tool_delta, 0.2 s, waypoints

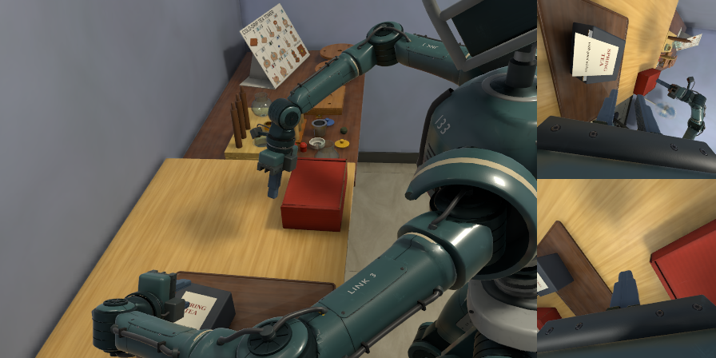R -62 732 984, -22 96 -16, 51 26 82, 0. L -228 679 620, 25 58 77, 16 -81 56, 30. Base. Camera 878, -6 57 82, 100 10 0

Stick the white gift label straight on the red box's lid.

R500500500500500500501 L500500500 B503525489
